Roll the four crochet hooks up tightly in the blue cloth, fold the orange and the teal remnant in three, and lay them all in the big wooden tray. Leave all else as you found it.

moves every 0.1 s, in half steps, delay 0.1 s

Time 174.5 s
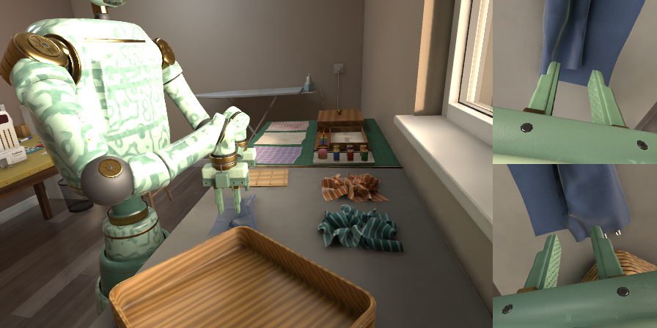C519 R476595439500600500598500482033e425547387 L483599483500600499402500517032e455564547

R494514494500496500500 L497508499502498499497
R491522489500492500497 L496514498502496499500
R491526486500490500500 L496518498500496500500
R490530485500490500497 L496520498500494500500
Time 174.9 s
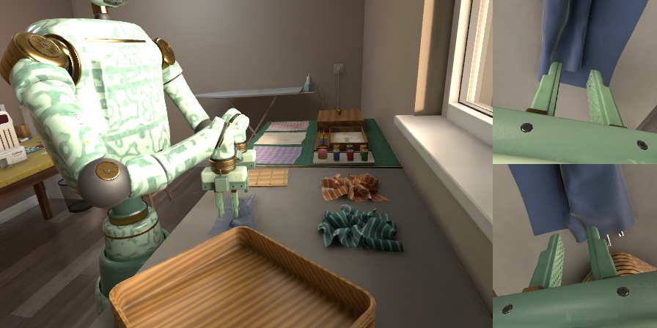C519 R475598438500600500599500486026e423549387 L483601483500600500401500516029e454564546

R490530485500490500500 L498518497500494500497
R491526486500490500497 L498516497500496500500
R493520488500492500500e483510499 L499514498500496500500
R494516490500494500500 L498512501
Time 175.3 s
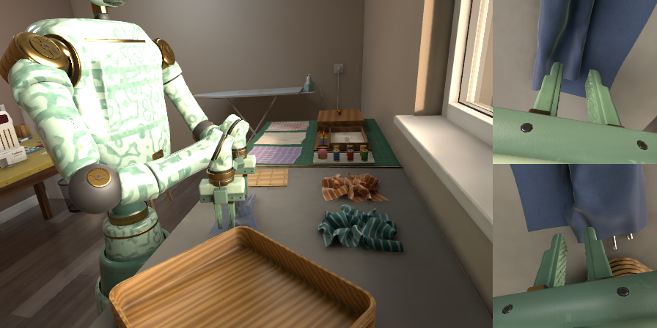C519 R473605435500600500600500493020e419550386 L483605482500600500401500512026e452565546

R496512493 L498508501
R498506497500498500500
hold
hold
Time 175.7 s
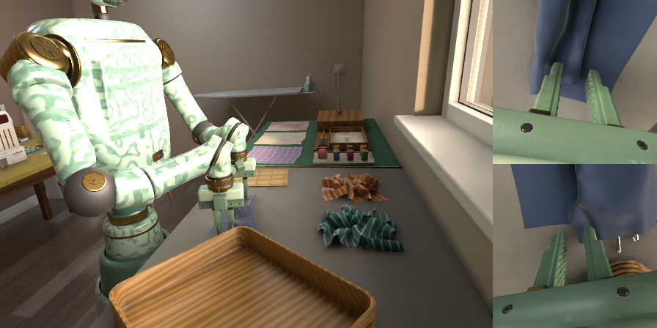C519 R472607433500600500600500496020e417552386 L482607482500600500401500511026e452565546

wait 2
L500500500
R498502501 L500502500
R498506501 L499506498
R500508500 L499508498
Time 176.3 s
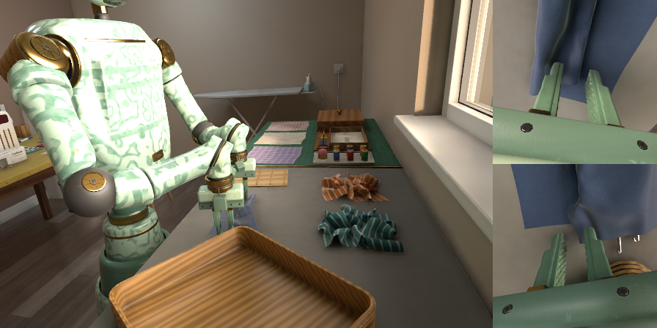C519 R472608434500600500600500496020e417552386 L483607482500600500401500511026e452565546

R500508500 L498508501500498500500
R498508501 L498506501
R498508501 L500506500
L500504500
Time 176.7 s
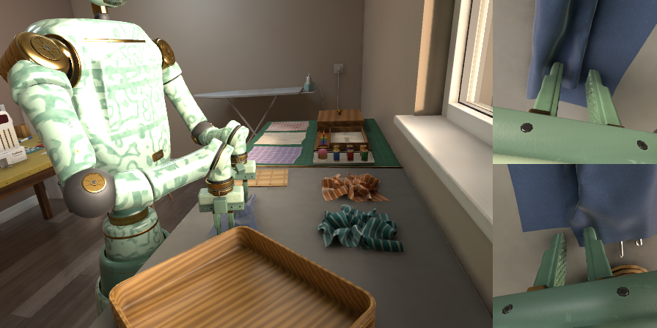C519 R472610434500600500600500496021e417552386 L482609482500600500401500510026e451565546

hold
hold
hold
R500500500
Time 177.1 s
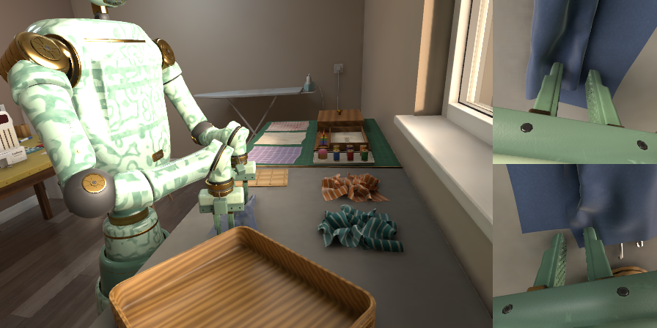C519 R472610434500600500600500496021e417553386 L482610482500600500401500510026e451565546

hold
hold
hold
R500498500499500498500 L498500501500500500497
R500500500
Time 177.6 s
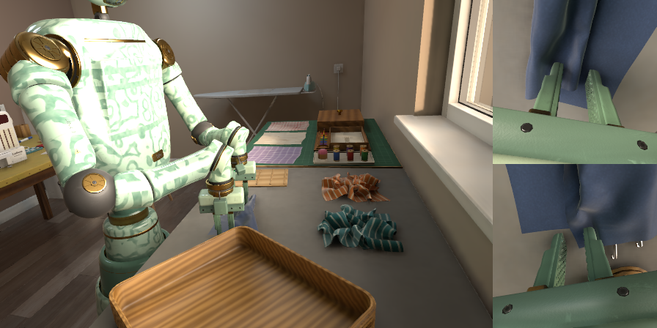C519 R472610434500600500600500496020e417553387 L482610482500600500401500510026e451565546

L498498501499500498497
hold
L500500500500500500497
R500500500501500497500
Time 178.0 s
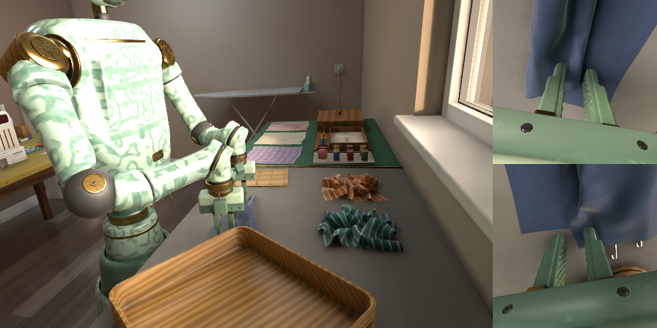C519 R472610434500600500600500496021e417553387 L482610482500600500401500510017e451566547

L498500501500500500497
hold
L498500501500500500497
R501500502499500498500
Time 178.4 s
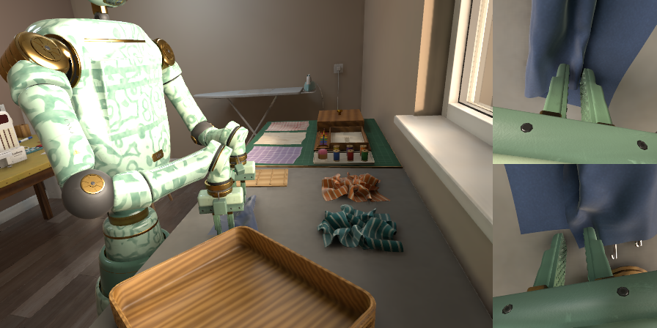C519 R472610434502600500600498496021e416553386 L482610482500600500401500510011e451566547

L500498500500502500497
hold
L500500500502500499497
hold
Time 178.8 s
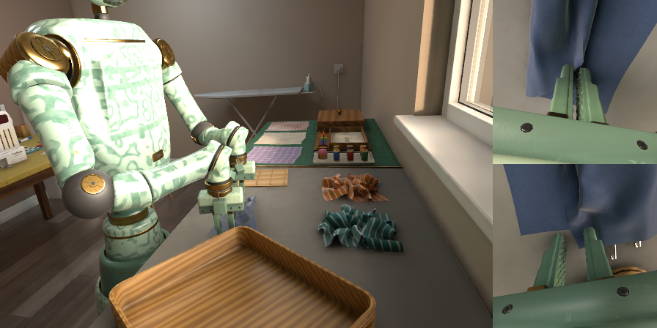C519 R472610434502600500600498496020e416553386 L482610482500600500401500511002e451565547

hold
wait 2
R500502500 L498500501498500501507
hold
R500504500 L500500500500500500500
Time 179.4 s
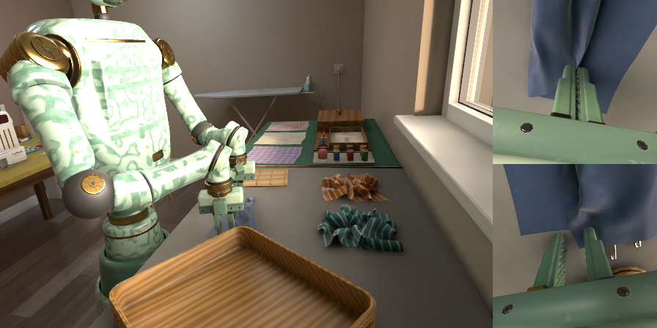C519 R472611434502600500600498496020e416553387 L482610482500600500401500511002e451565547

hold
hold
R499502498500500500497
hold
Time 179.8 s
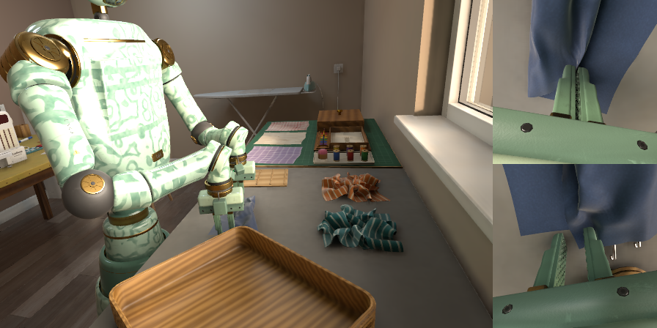C519 R472611434503600500600497496020e416553387 L482610482500600500401500511002e451565546

R500504500498500501497
hold
R497502499501500502497
hold
